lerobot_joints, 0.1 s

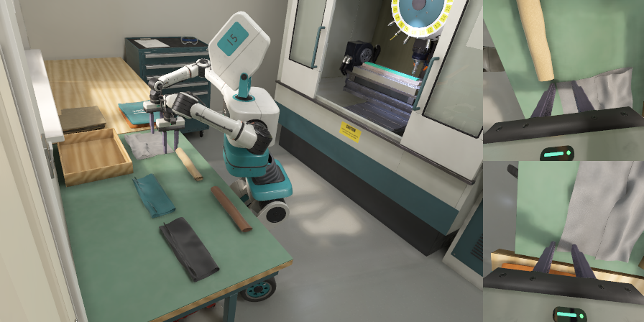R joints 118 59 -124 99 -78 78 -80, 469 -343 13, 2 1 -100, 91 41 3, 42. L joints 113 -12 -111 79 117 -71 10, 395 -119 13, 3 1 -100, 95 31 3, 42. Torso joints 228. Base. Camera 363 1351 837, -19 -84 -51, -98 17 8
{"right_j1.pos": 118.0, "right_j2.pos": 58.9, "right_j3.pos": -123.5, "right_j4.pos": 99.0, "right_j5.pos": -77.6, "right_j6.pos": 77.7, "right_j7.pos": -79.5, "right_grip.pos": 33, "left_j1.pos": 112.9, "left_j2.pos": -11.7, "left_j3.pos": -111.5, "left_j4.pos": 79.1, "left_j5.pos": 117.0, "left_j6.pos": -70.7, "left_j7.pos": 9.9, "left_grip.pos": 33, "t1.pos": 227.6, "forward.pos": 0.0, "left.pos": 0.0, "turn_left.pos": 0.0}

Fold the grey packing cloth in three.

{"right_j1.pos": 117.8, "right_j2.pos": 58.8, "right_j3.pos": -123.5, "right_j4.pos": 98.9, "right_j5.pos": -77.6, "right_j6.pos": 77.5, "right_j7.pos": -79.5, "right_grip.pos": 29, "left_j1.pos": 112.5, "left_j2.pos": -12.0, "left_j3.pos": -111.5, "left_j4.pos": 78.5, "left_j5.pos": 117.2, "left_j6.pos": -71.0, "left_j7.pos": 9.5, "left_grip.pos": 29, "t1.pos": 227.3, "forward.pos": 0.0, "left.pos": 0.0, "turn_left.pos": 0.0}
